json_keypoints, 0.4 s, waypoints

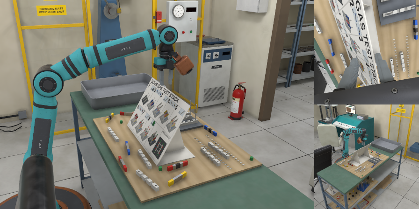R 581 389 316, 0 0 -100, 68 74 0, 34. Base. Camera 1065 -829 758, -37 84 -39, 92 40 1
{"arm": {"points": [580.4, 389.2, 435.9, 562.3, 369.3, 315.9, 598.7, 408.9, 315.9]}, "base": [0.0, 0.0, 0.000]}

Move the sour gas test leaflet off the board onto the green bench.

{"arm": {"points": [584.4, 386.6, 379.2, 566.2, 366.7, 259.2, 602.9, 406.0, 259.2]}, "base": [0.1, -0.1, 0.000]}
